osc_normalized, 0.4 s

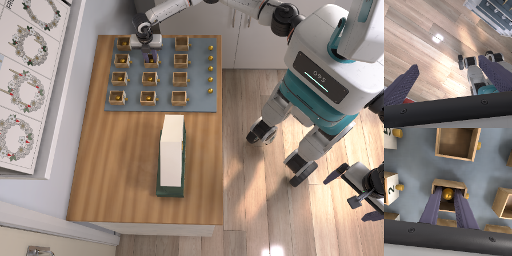R 417 -633 878, 0 0 -100, -74 67 0, 27. L 377 315 1184, 0 0 -100, 0 -100 0, 128. Base. Camera 801 175 2126, -23 -31 -92, -76 65 -3

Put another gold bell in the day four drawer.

[-0.029, 0.014, 0.284, 0.000, 0.000, 0.000, 0.57, 0.000, 0.000, 0.000, 0.000, 0.000, 0.000, -1.00, 0.000, 0.000, 0.000]
